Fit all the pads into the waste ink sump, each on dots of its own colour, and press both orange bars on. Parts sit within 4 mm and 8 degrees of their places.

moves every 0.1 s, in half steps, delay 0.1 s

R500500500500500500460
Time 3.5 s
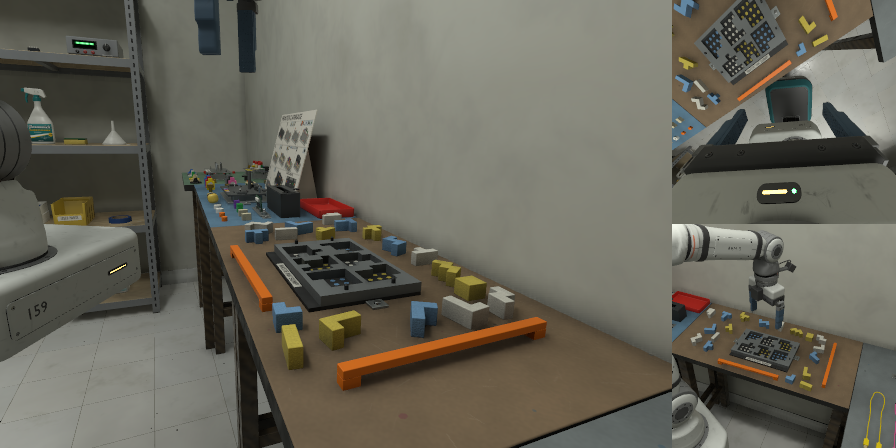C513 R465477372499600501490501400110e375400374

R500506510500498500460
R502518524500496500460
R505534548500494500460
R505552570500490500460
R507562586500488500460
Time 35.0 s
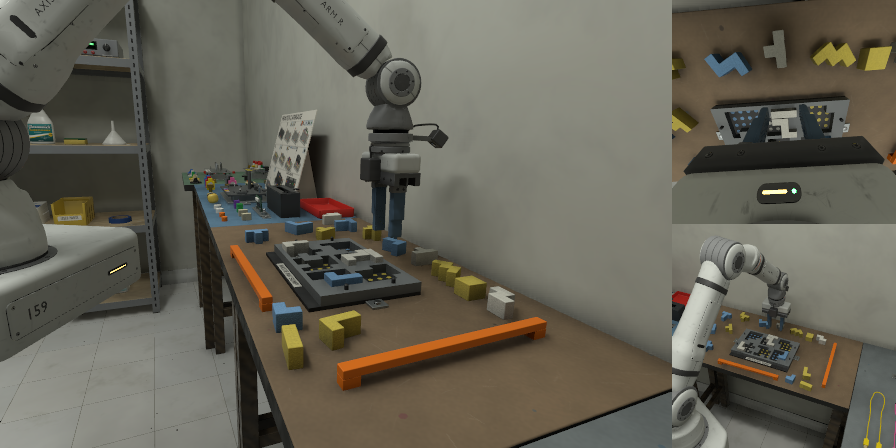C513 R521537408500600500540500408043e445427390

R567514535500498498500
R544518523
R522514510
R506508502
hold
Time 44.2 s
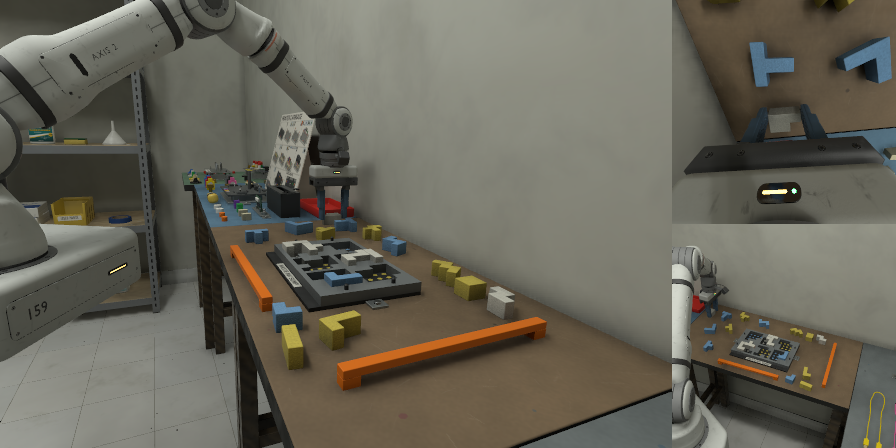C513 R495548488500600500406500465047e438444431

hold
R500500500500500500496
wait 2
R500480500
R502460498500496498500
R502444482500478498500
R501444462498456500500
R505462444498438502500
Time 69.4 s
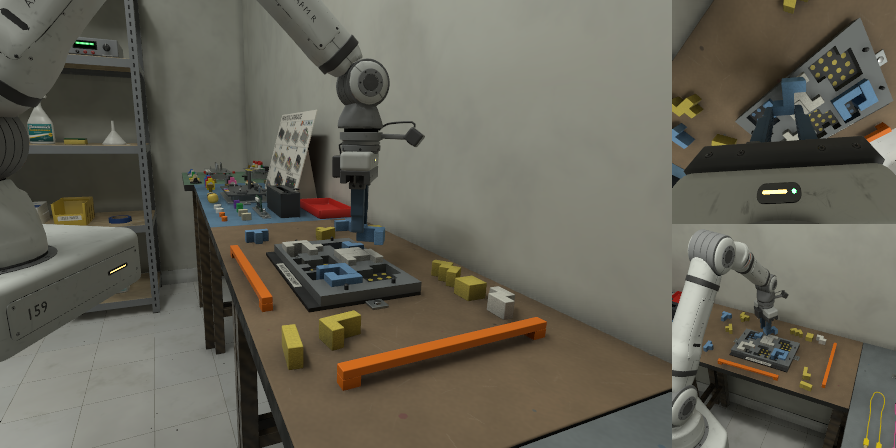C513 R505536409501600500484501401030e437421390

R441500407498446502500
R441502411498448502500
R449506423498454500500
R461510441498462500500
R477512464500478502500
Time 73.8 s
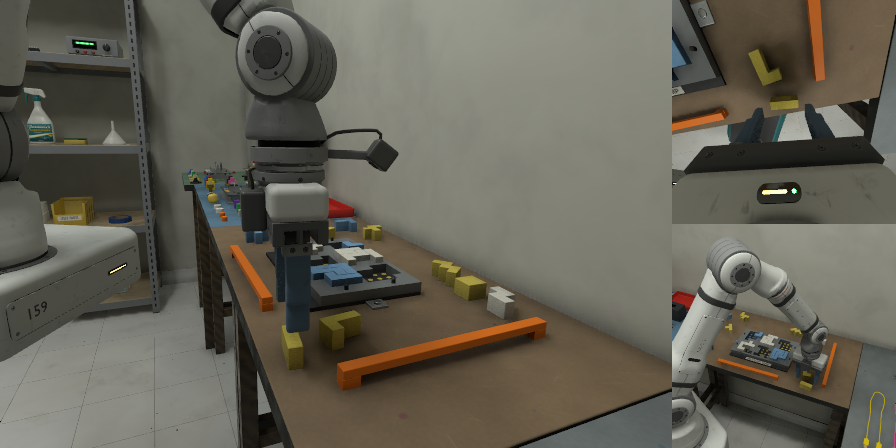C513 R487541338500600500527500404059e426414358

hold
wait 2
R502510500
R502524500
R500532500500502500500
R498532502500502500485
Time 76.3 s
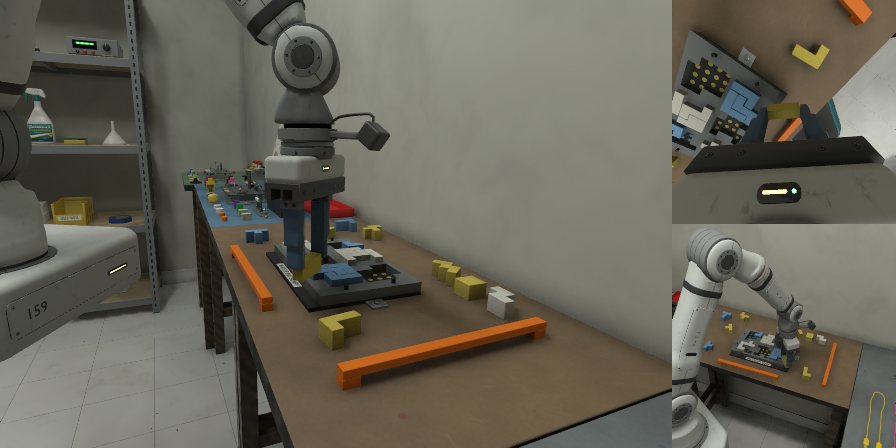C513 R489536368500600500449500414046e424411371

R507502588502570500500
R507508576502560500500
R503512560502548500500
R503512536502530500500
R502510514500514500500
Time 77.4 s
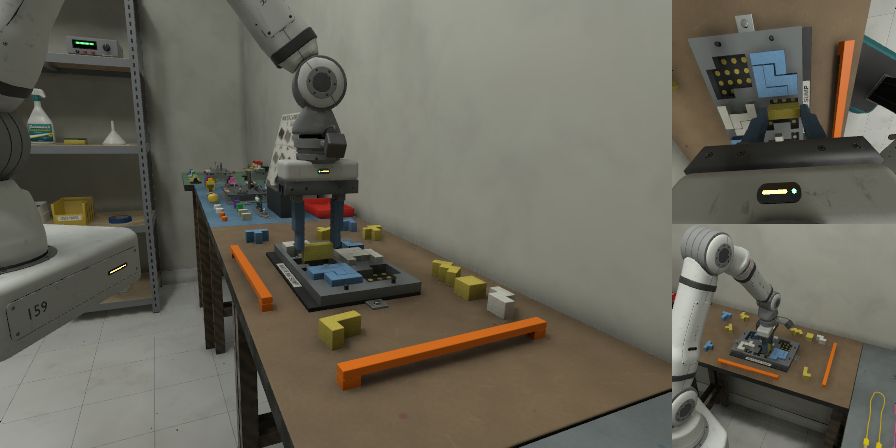C513 R490539392500600500407500463046e427413381

hold
R500502500
R500506498
R500510498
R500514500
R500518502
R500518500
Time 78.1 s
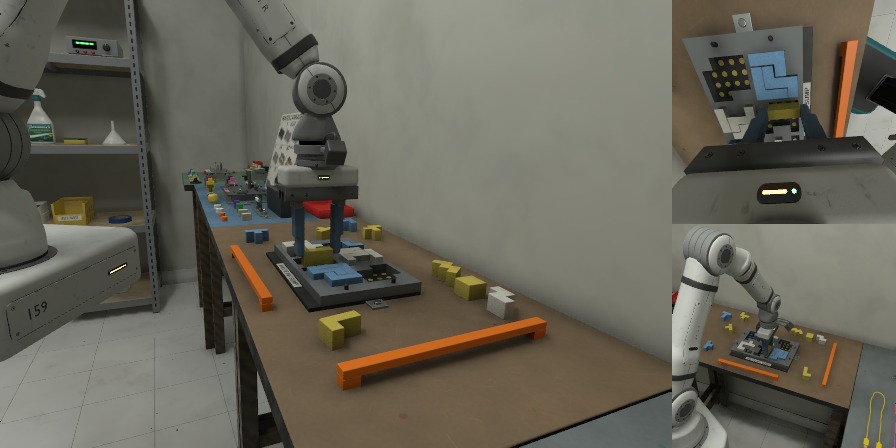C513 R490542392500600500407499463046e429414382

R500516500
R500516500
R500514500
R500510500
hold
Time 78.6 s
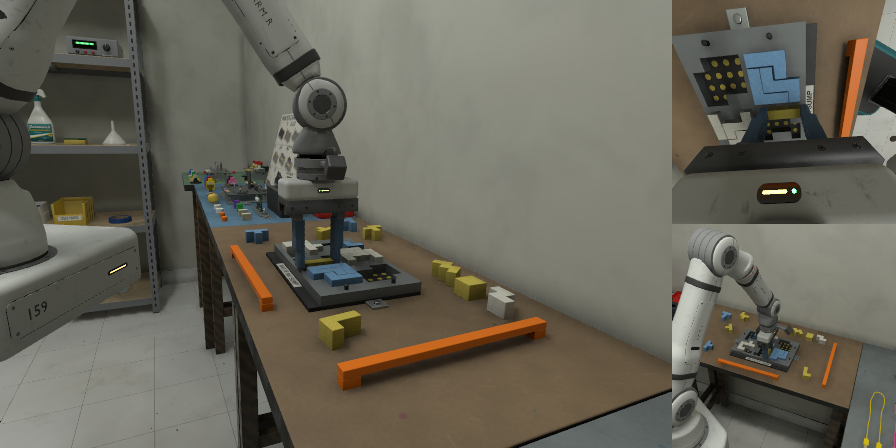C513 R490546392500600500407500463046e432416382

hold
R500500500500500498510
R500500500500500498505
hold
hold
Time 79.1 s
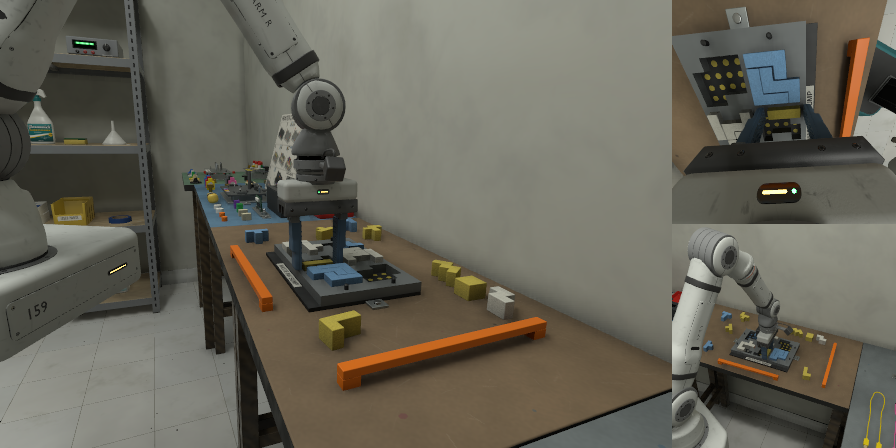C513 R490546392500600500407500463054e432416382

R500496500
R500480500
R508464498500500500496
R538456489
R572460481500500500496
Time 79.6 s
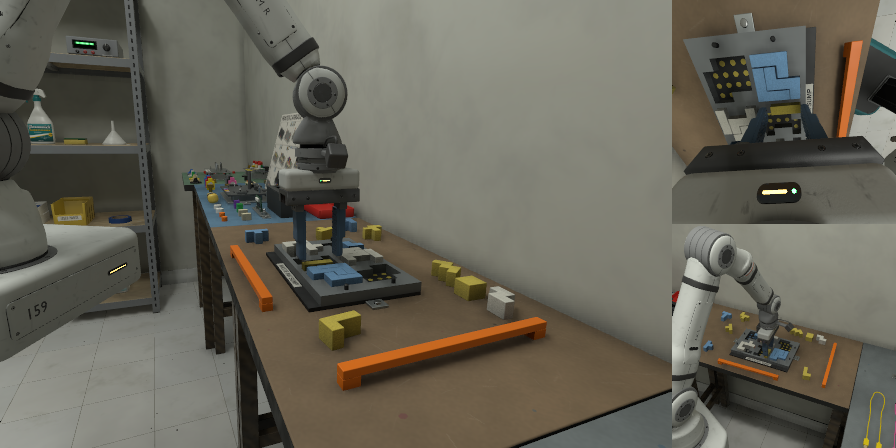C513 R492541391500600500407500463047e430415382

R596476477
R608492474
R614500474
R614502472500500500500
R612502472
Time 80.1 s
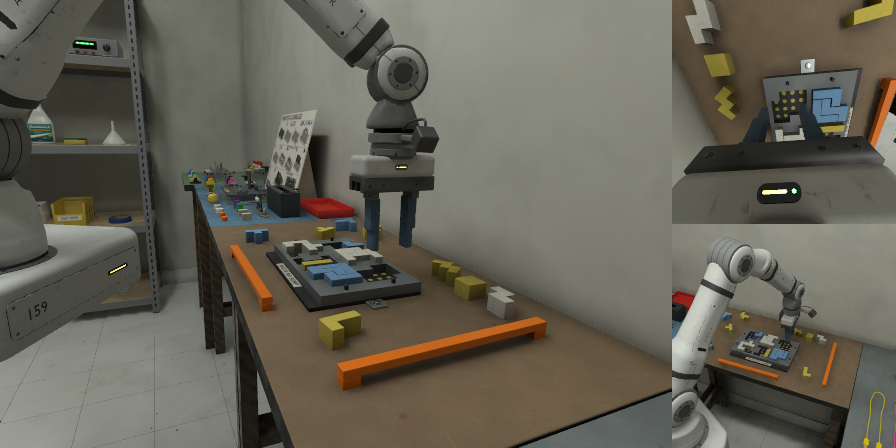C513 R520537385500600500407500463043e442423379

R608504474
R594510477
R572516483
R542516489
R516512496
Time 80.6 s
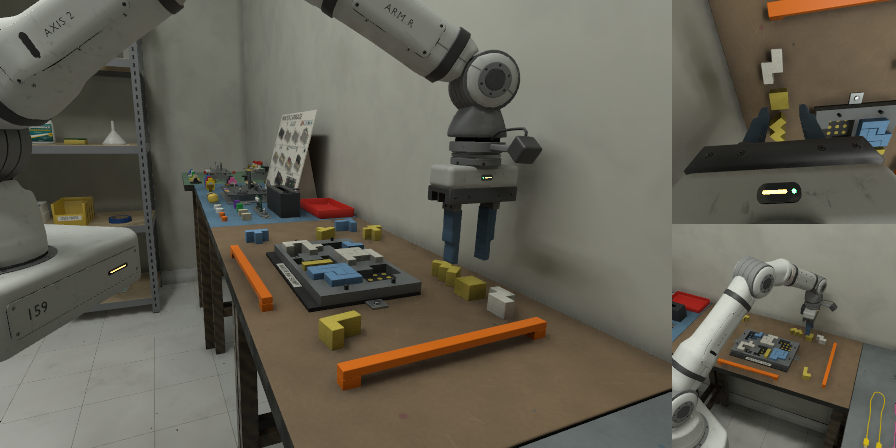C513 R544539380500600500407500462043e459441376

hold
hold
hold
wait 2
R500512500
R502524500
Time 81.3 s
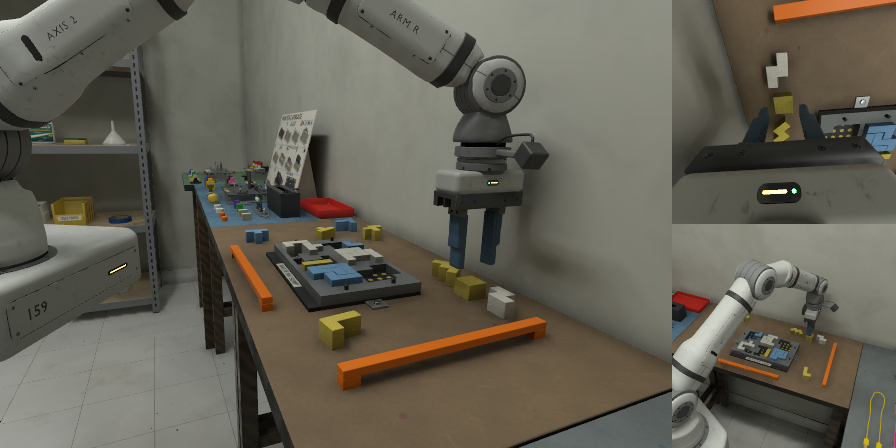C513 R545540379500600500407500462043e461443376

R502532500
R500530500500500500484
R498522500
R500510500
R500502500
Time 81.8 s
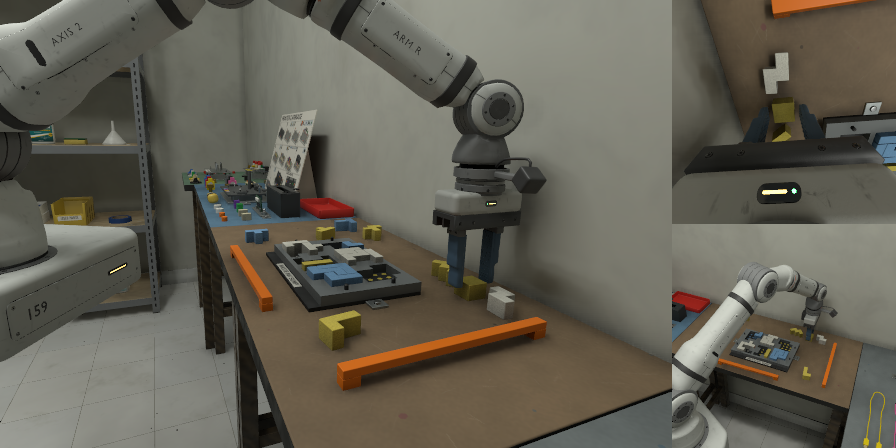C513 R545548379500600500407500462042e463446376

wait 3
R500500500500500500496
hold
hold
R500484500
R496466502
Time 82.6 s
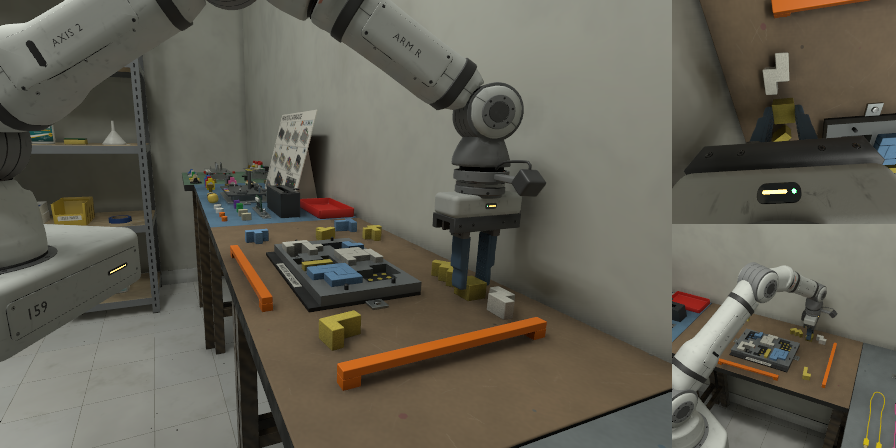C513 R545548379500600500407500462030e463446376

R480448510
R460444519
R438458529
R423480537
R417496543
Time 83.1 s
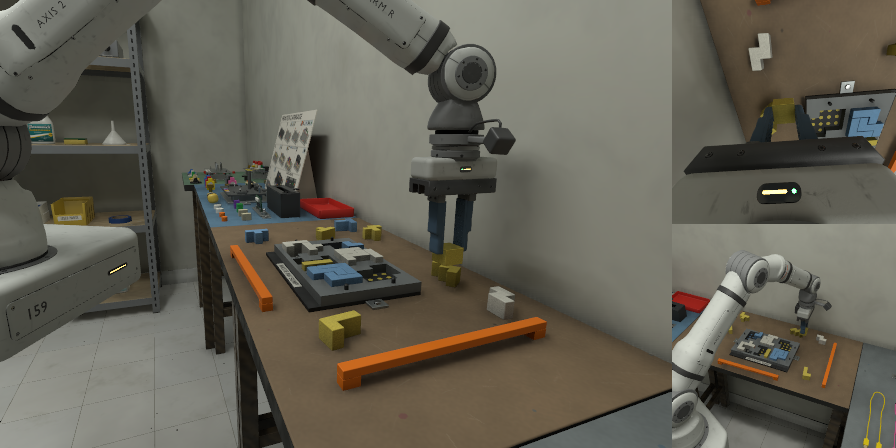C513 R535536384500600500407500462030e455435378

R417502541
R428508535
R444512527
R468512516
R486508506
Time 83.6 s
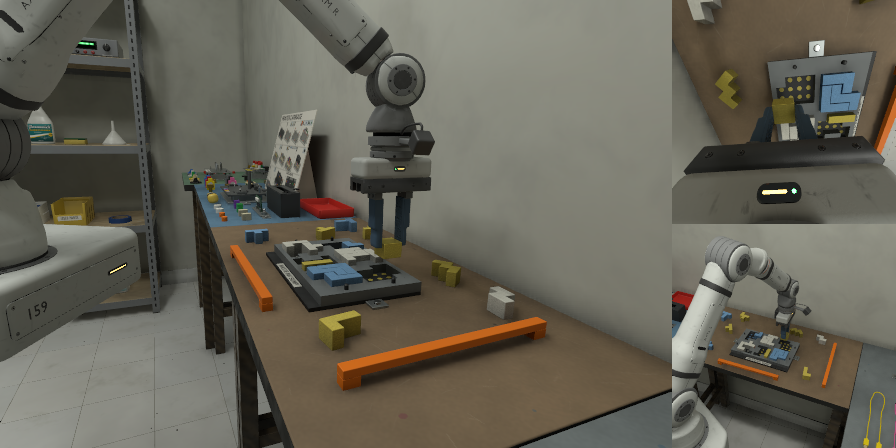C513 R516538393500600500407500463030e443424382

R496504502
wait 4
R500500500
hold
hold
R500504500
R500508500
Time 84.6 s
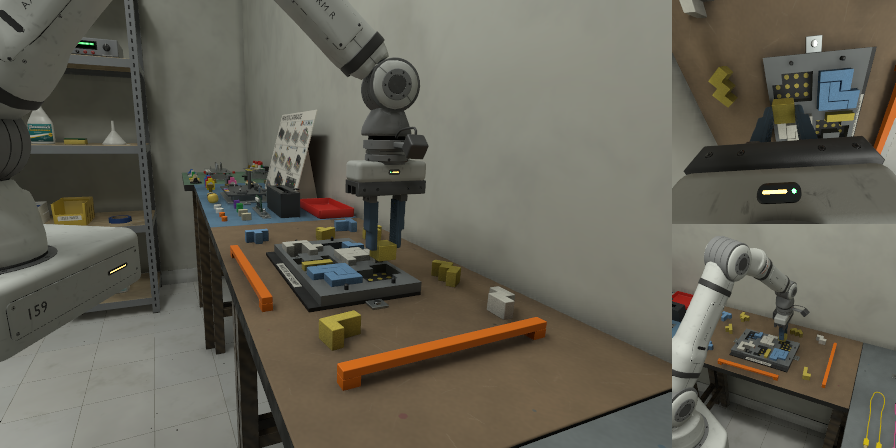C513 R515539394500600500407500463030e443424383

R500512500
R500516500
R500518500
R500518500
R498516500
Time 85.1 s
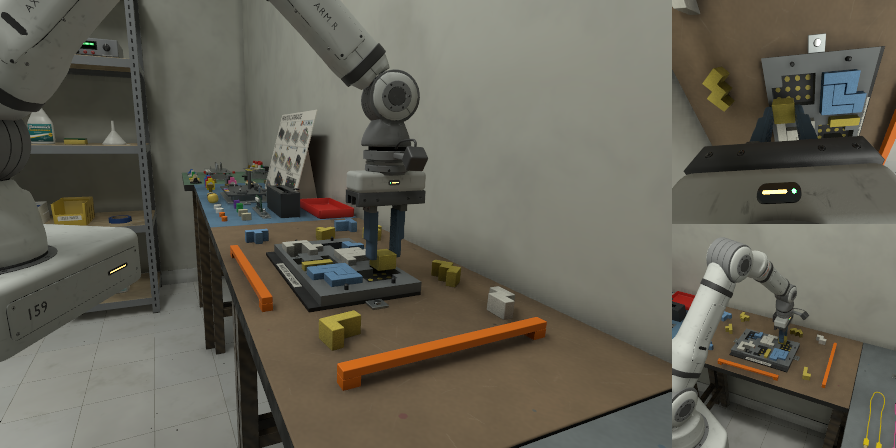C513 R515543394500600500407500463030e444425383

R498516500
R500514500
R500510500
hold
hold
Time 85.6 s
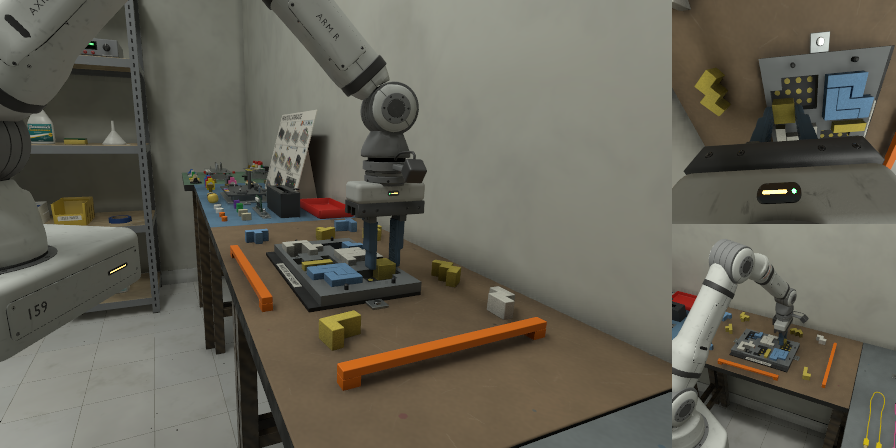C513 R515547394500600500407500463030e446427383

R500502500500500500510
R500502500500500500505
hold
hold
hold
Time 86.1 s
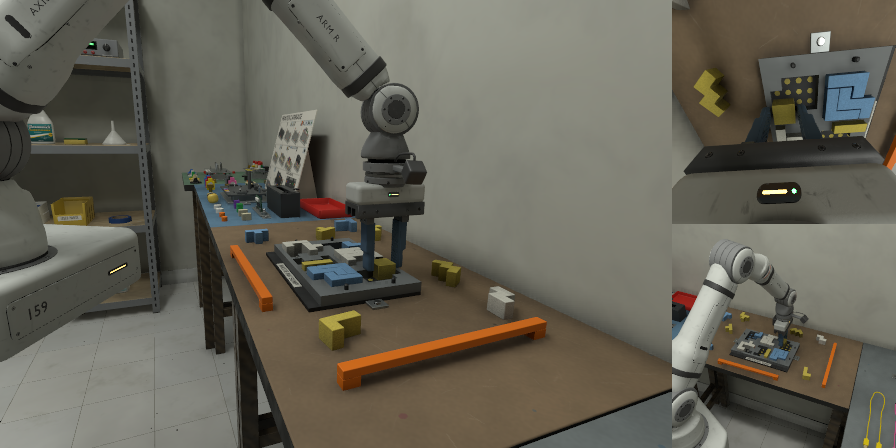C513 R515547394500600500407500463035e446427383

R500498500
R500490500
R500474500
R512460488500500500496
R532452470500502500500
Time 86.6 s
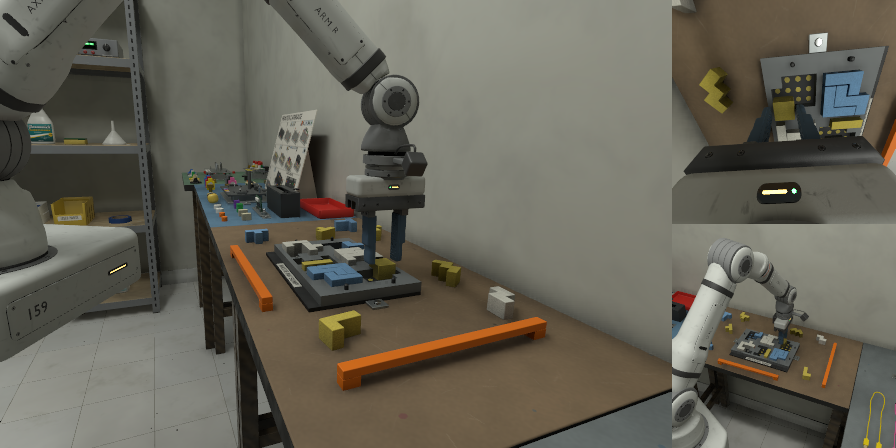C513 R516543393500600500407500463035e445426383

R553462451
R567480439500502500496
R573496433
R575500433500502500500
R575502433
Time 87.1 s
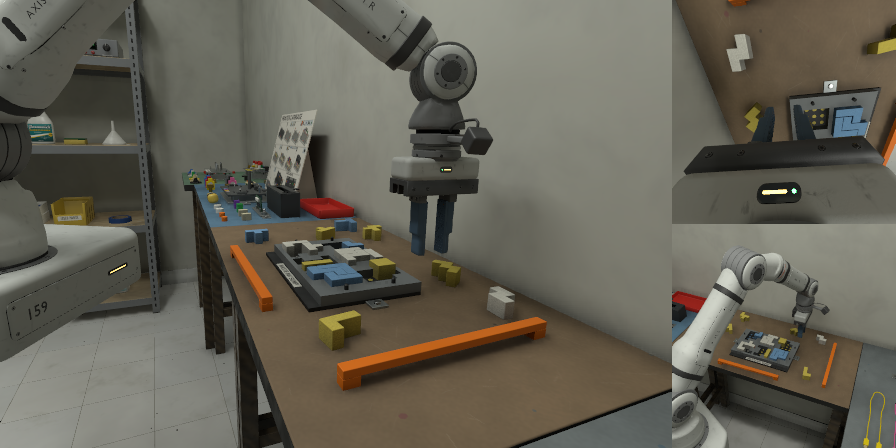C513 R532537379500600500407500464027e451431377

R575504433500502498500
R567508439
R553512449498502500500
R536516467
R518514484
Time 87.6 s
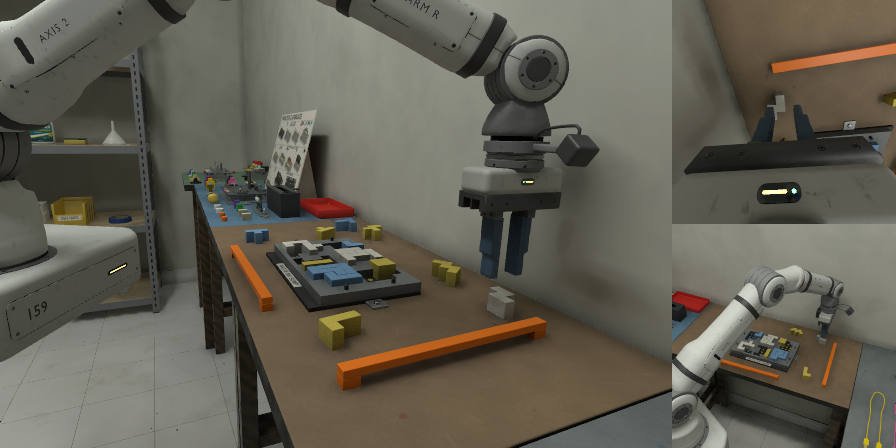C513 R550539363499600500406499466027e463446369

R506508496500500498500
hold
R500500500
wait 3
R500510500
R500522500
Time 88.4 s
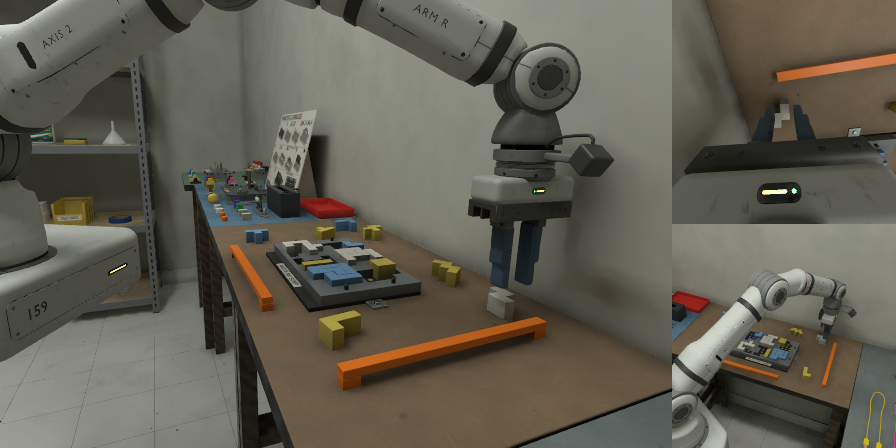C513 R551540362500600500406500466027e465449367

R500532498
R500532498500500500484
R498522500
R498510502
R500502500
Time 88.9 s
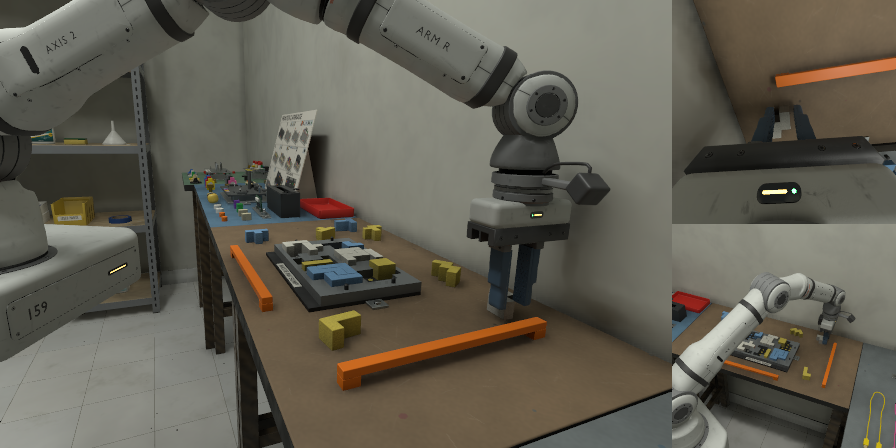C513 R551548362500600500406500466026e466452367

hold
R500500500
hold
R500500500500500500496
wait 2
R500480500
R494460504
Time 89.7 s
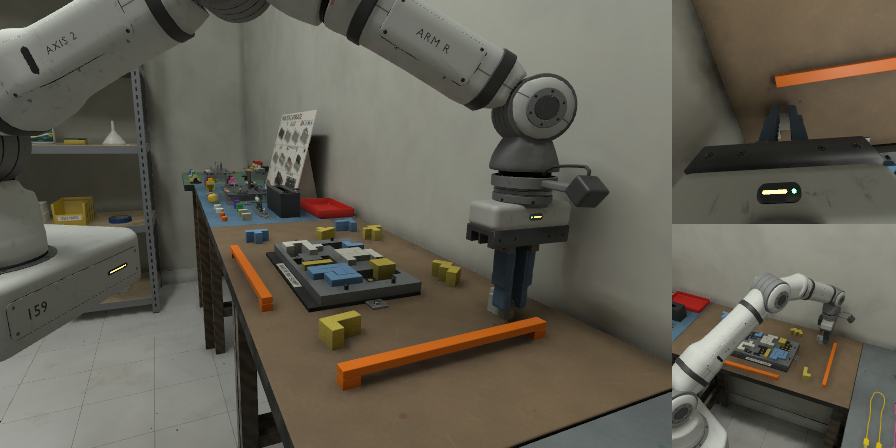C513 R551548362500600500406500466014e466452367

R470444518
R443446537
R419462553
R403486561500498500500
R399498563
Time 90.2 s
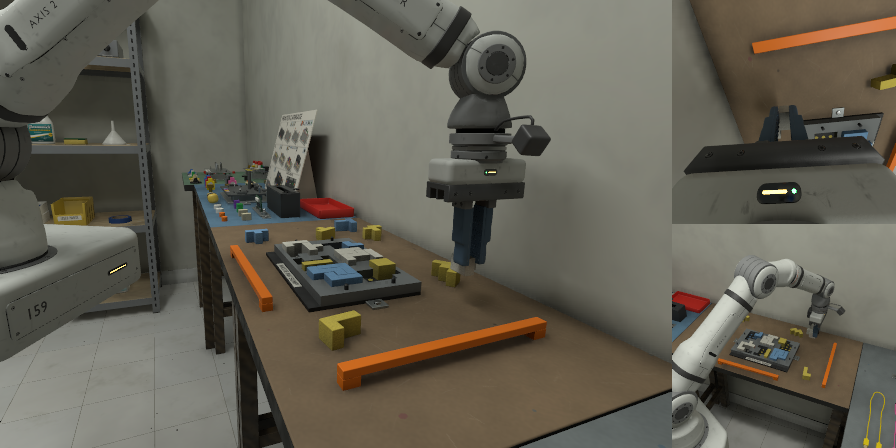C513 R537536371501600500406500466014e456437371

R397498563
R397498565502498502500
R397500565
R399500565500498502500
R399500565
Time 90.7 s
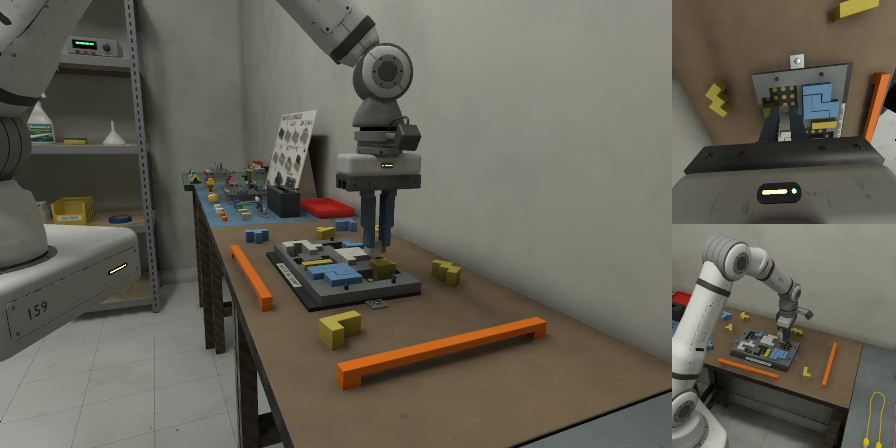C513 R509536388500600500407500464014e439421379

R399500565
R403500561502498500500
R415506553
R433512543
R462512525
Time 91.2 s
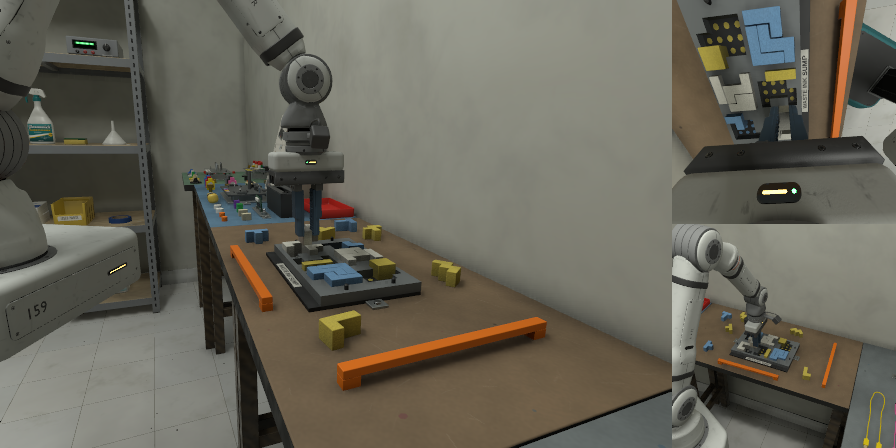C513 R483537403501600500407501463014e423411385

R486510510
R496506502
hold
R500500500
hold
hold
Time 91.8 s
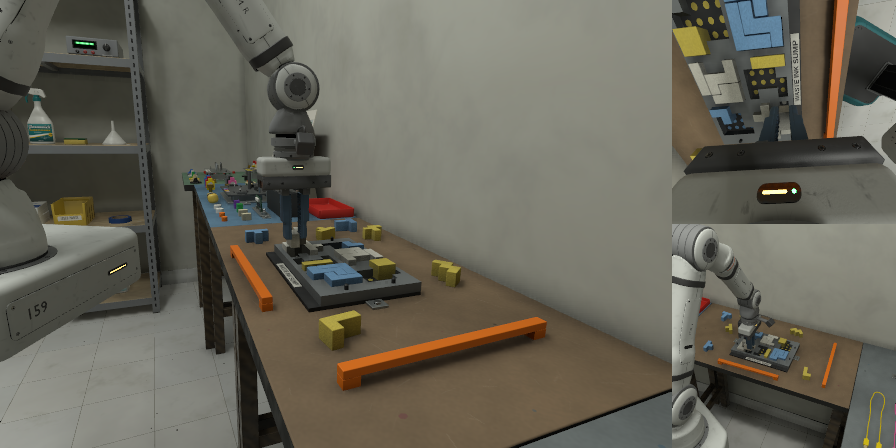C513 R480539406500600500407500463014e421411387

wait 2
R500502500
R500506500500498500500
R500512500
R500516500
R500518500
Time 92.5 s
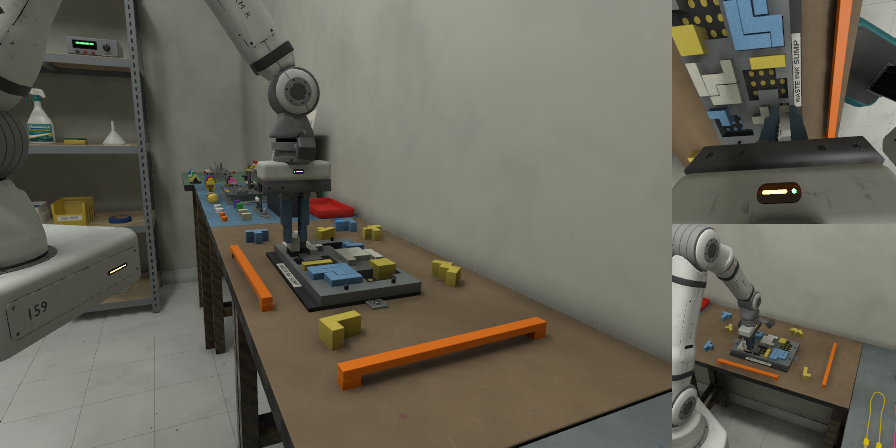C513 R480541406500600500407500462014e423411387

R500518500
R500516500
R500516500
R498512500
R500510500
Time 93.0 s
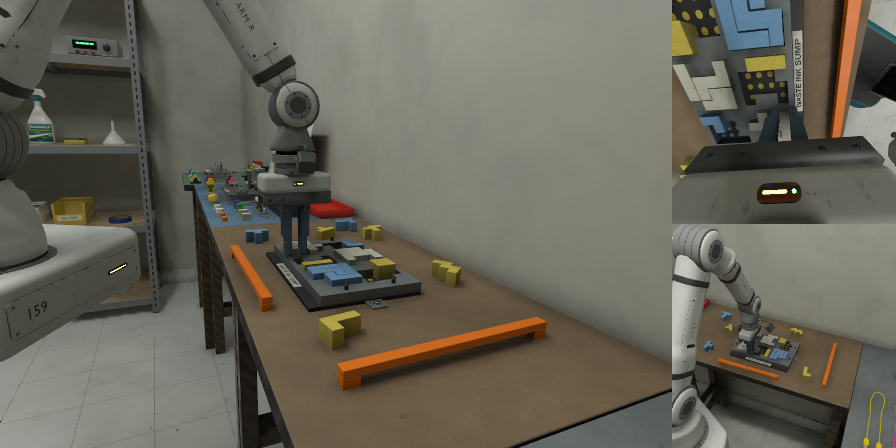C513 R480546406500600500407500462014e426413388

hold
hold
R500500500500500500510
R500500500500500500505
hold
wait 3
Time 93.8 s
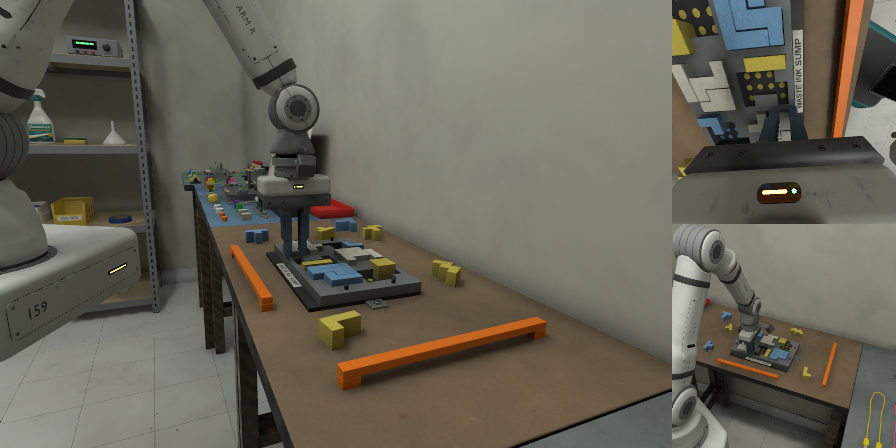C513 R480547406500600500407500462017e427414389

R500498500
R500484502
R500466506500498500508
R504456532500490500500
R511456562500482500500
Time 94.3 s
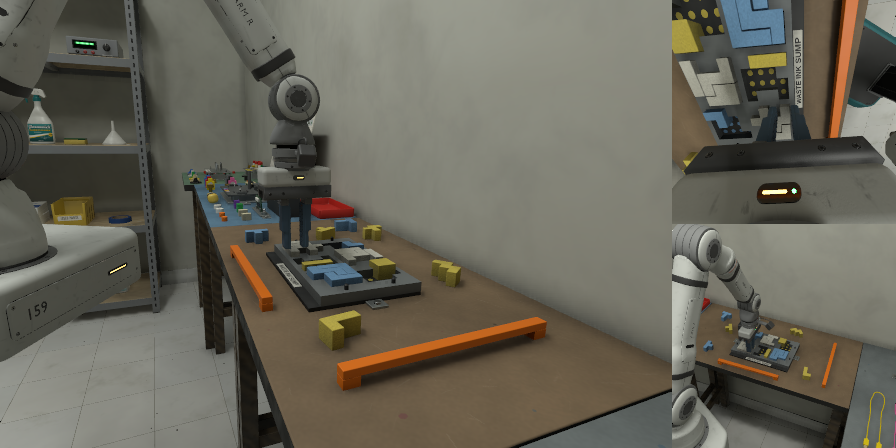C513 R480542407500600500408500461019e424412388

R515472586500474500500
R515490598500470500500
R515500602500468500500
R517500604500468500500
R517500602500470500500
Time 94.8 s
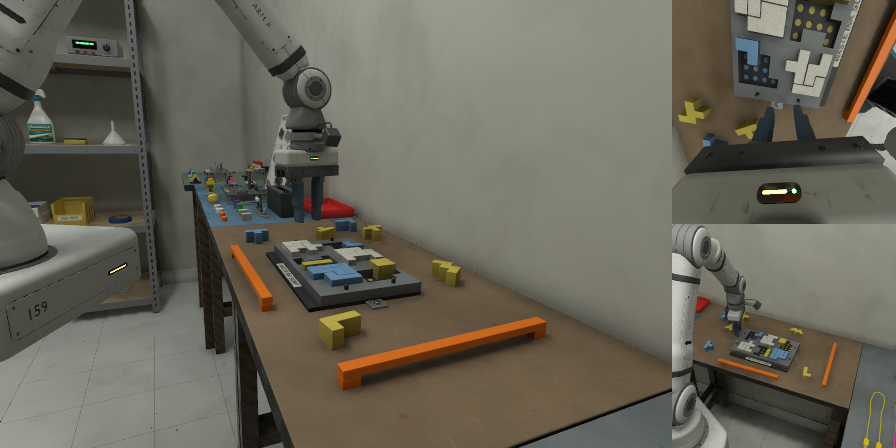C513 R484537432500600500421500438027e424414397

R517504598500470500500
R515512584502474500500
R511516566502480500500
R507516538500488500500
R502512516
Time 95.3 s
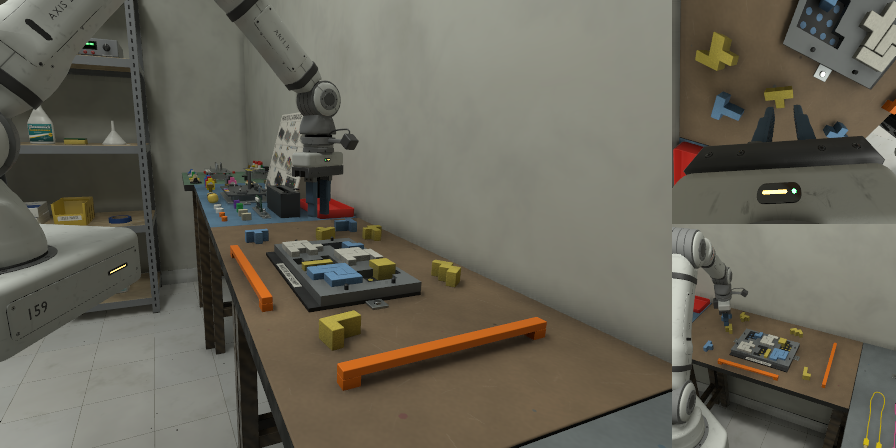C513 R488539454500600500438500421027e429422410

R500506502
R500500498502500500500
hold
hold
hold
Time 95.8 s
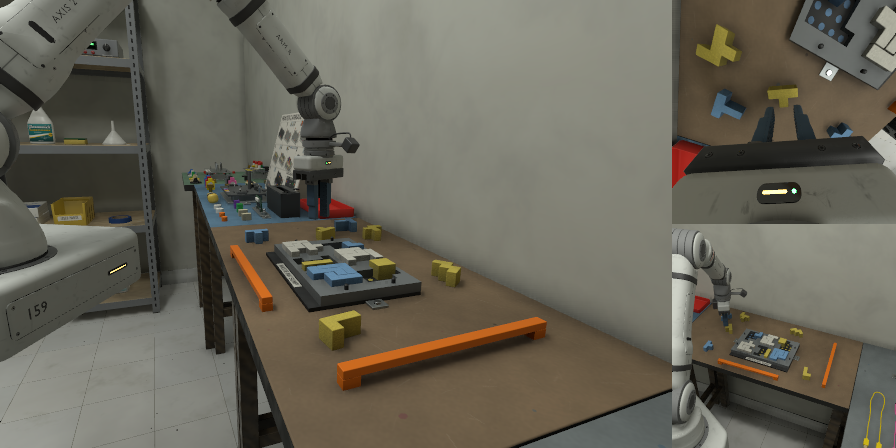C513 R488541455500600500439500421027e430423412

R500512500
R500524500
R500532500
R500532500500500500484
R500522498
